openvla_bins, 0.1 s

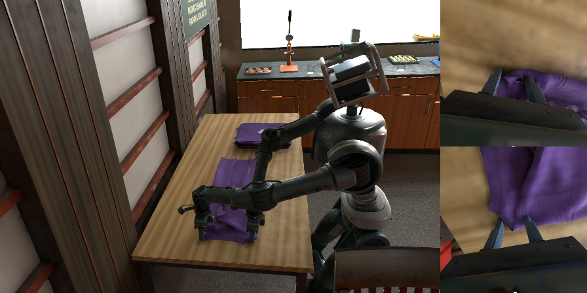R 133 370 1425, -1 84 54, 15 -53 83, 42. L -72 367 1465, 0 85 53, 15 -53 84, 50. Base. Camera 1811, -7 -88 -46

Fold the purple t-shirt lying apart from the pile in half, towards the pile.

128 128 129 128 128 128 92 127 128 129 128 128 128 110 128 128 128
